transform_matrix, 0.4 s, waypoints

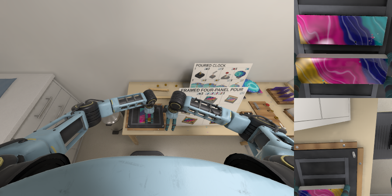R 359 -141 121, 0 0 -100, -100 3 0, 112, tips 19 -75 126, 19 75 126, -19 75 126, -19 -75 126. L 420 -16 47, -1 0 -100, 100 1 -1, 112, tips 18 65 131, 19 -68 130, -19 -68 130, -19 66 131. Base. Head 0 57. Camera 123 -2 728, 54 0 -84, 0 -100 0
right matrix: -0.030 -1.000 0.004 0.359 -1.000 0.030 0.005 -0.141 -0.005 -0.004 -1.000 0.121; gripper: 0.112; thumb: 0.019 -0.075 0.126; index: 0.019 0.075 0.126; middle: -0.019 0.075 0.126; ring: -0.019 -0.075 0.126
left matrix: -0.011 1.000 -0.006 0.420 1.000 0.011 -0.003 -0.016 -0.003 -0.006 -1.000 0.047; gripper: 0.112; thumb: 0.018 0.065 0.131; index: 0.019 -0.068 0.130; middle: -0.019 -0.068 0.130; ring: -0.019 0.066 0.131
base: 0.000 0.000 0.000
head: 0.001 1.001

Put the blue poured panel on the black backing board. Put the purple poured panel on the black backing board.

right matrix: -0.030 -1.000 0.001 0.359 -1.000 0.030 0.001 -0.141 -0.001 -0.001 -1.000 0.121; index: 0.019 0.075 0.125; middle: -0.019 0.076 0.126
left matrix: 0.001 1.000 -0.005 0.418 1.000 -0.001 -0.009 -0.020 -0.009 -0.005 -1.000 0.044; gripper: 0.102; thumb: 0.018 0.049 0.135; index: 0.020 -0.048 0.136; middle: -0.019 -0.049 0.135; ring: -0.019 0.054 0.135
head: 0.004 1.000
